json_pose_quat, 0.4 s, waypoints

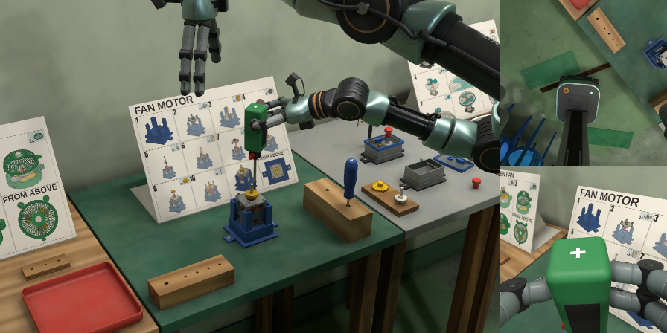R 623 -367 295, 91 -14 -38, -16 -99 -2, 36, tips 0 -29 130, 12 24 130, -12 25 130. L 625 -9 549, -2 0 -100, 5 -100 -1, 126, tips 0 75 145, 12 -74 147, -12 -74 147. Base. Camera 287 998 964, 22 -84 -49, -97 -25 1
{"right": {"position": [0.623, -0.367, 0.295], "rotation": [0.037, 0.827, -0.072, 0.556], "gripper": 0.036, "thumb": [0.000, -0.029, 0.130], "index": [0.012, 0.024, 0.130], "middle": [-0.012, 0.025, 0.130]}, "left": {"position": [0.625, -0.009, 0.549], "rotation": [0.003, -1.000, -0.023, 0.012], "gripper": 0.126, "thumb": [0.000, 0.075, 0.145], "index": [0.012, -0.074, 0.147], "middle": [-0.012, -0.074, 0.147]}, "base": [0.000, 0.000, 0.000]}

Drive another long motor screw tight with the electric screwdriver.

{"right": {"position": [0.622, -0.367, 0.288], "rotation": [0.036, 0.831, -0.074, 0.550], "gripper": 0.021, "thumb": [0.000, -0.014, 0.123], "index": [0.012, 0.012, 0.124], "middle": [-0.012, 0.013, 0.126]}, "left": {"position": [0.623, -0.009, 0.548], "rotation": [0.003, -1.000, -0.024, 0.015]}}
